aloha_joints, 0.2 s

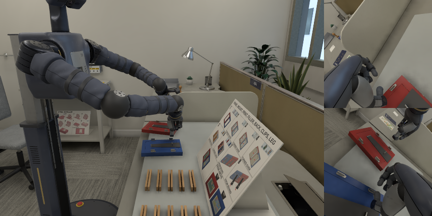R joints 63 13 -84 68 94 -53 -51, 524 67 76, 0 0 -100, -9 100 0, 5, tips 17 32 107, 18 62 108, 6 43 74, -10 40 66, -22 39 59. L joints 55 50 -77 107 32 -101 119, 505 309 105, 0 0 -100, -44 -90 0, 15, tips 17 -25 106, 17 -66 107, 6 -44 74, -10 -40 66, -21 -39 60. Torso joints 726. Base. Camera 600 -990 541, -11 95 -29, 99 11 -1
[0.955, 0.873, -1.343, 1.861, 0.566, -1.760, 2.073, 0.16, 0.017, -0.025, 0.106, 0.017, -0.066, 0.107, 0.006, -0.044, 0.074, -0.010, -0.040, 0.066, -0.021, -0.039, 0.060, 1.105, 0.224, -1.466, 1.191, 1.637, -0.929, -0.882, 0.06, 0.017, 0.032, 0.107, 0.018, 0.062, 0.108, 0.006, 0.043, 0.074, -0.010, 0.040, 0.066, -0.022, 0.039, 0.059, 0.726, 0.000, 0.000, 0.000]

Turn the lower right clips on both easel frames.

[0.931, 0.806, -1.319, 1.790, 0.578, -1.830, 2.178, 0.12, 0.017, -0.028, 0.106, 0.017, -0.063, 0.108, 0.006, -0.044, 0.074, -0.010, -0.040, 0.066, -0.020, -0.039, 0.060, 1.105, 0.224, -1.467, 1.191, 1.637, -0.929, -0.882, 0.06, 0.017, 0.031, 0.106, 0.018, 0.062, 0.108, 0.006, 0.043, 0.074, -0.010, 0.040, 0.067, -0.021, 0.039, 0.059, 0.726, 0.000, 0.000, 0.000]
